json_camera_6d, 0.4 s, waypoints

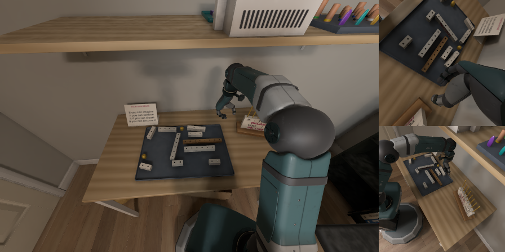R 217 -63 691, 60 52 61, -80 28 53, 35, tips 15 22 124, 24 72 125, 6 72 125. Base. Head 26 49. Camera 1437, 0 -66 -75
{"arm": {"position": [0.217, -0.063, 0.691], "rotation": [-0.104, 0.805, -0.584, -0.797, 0.285, 0.533], "gripper": 0.035, "thumb": [0.015, 0.022, 0.124], "index": [0.024, 0.072, 0.125], "middle": [0.006, 0.072, 0.125]}, "base": [0.000, 0.000, 0.000], "head": [0.445, 0.848]}

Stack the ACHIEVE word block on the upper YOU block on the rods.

{"arm": {"position": [0.156, -0.006, 0.701], "rotation": [0.472, 0.530, -0.705, -0.685, 0.723, 0.085], "gripper": 0.035, "thumb": [0.015, 0.022, 0.124], "index": [0.024, 0.072, 0.125], "middle": [0.006, 0.072, 0.125]}, "base": [0.000, 0.000, 0.000], "head": [0.446, 0.848]}
